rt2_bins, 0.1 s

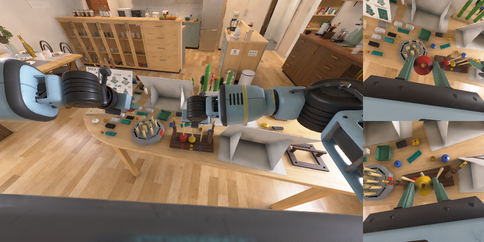R 539 -40 238, 54 -4 -84, -7 -100 0, 42. L 493 231 361, 66 -8 -74, -13 -99 -1, 43. Base. Head 3 45. Camera 113 3 670, 70 4 -71, 5 -100 0

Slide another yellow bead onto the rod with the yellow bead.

0 128 128 128 128 128 128 182 128 128 128 128 128 128 179 128 128 128 128 128
